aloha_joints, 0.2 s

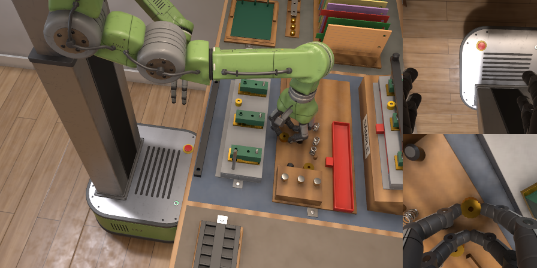R joints -9 -19 70 41 143 113 2, 480 -137 842, 0 0 -100, -87 50 0, 18, tips 18 -15 147, 18 19 147, -18 5 143, -18 -6 143. L joints -22 -49 25 74 164 59 -84, 127 179 602, 0 0 -100, 0 -100 0, 126, tips 18 74 147, 18 -74 147, -18 -74 147, -18 74 147. Torso joints 768. Base. Camera 357 -750 1692, -10 55 -83, 99 17 -1
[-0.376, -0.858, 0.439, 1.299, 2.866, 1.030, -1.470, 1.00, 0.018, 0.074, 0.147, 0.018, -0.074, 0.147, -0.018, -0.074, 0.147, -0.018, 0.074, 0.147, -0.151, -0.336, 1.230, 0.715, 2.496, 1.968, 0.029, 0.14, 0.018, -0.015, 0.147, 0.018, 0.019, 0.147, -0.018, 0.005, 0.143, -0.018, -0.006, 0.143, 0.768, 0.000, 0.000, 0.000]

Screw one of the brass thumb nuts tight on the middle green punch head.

[-0.376, -0.858, 0.439, 1.299, 2.866, 1.029, -1.470, 1.00, 0.018, 0.074, 0.147, 0.018, -0.074, 0.147, -0.018, -0.074, 0.147, -0.018, 0.074, 0.147, -0.152, -0.360, 1.278, 0.722, 2.472, 2.014, -0.012, 0.03, 0.018, 0.000, 0.141, 0.018, -0.005, 0.137, -0.018, -0.008, 0.137, -0.018, 0.006, 0.137, 0.768, 0.000, 0.000, 0.000]
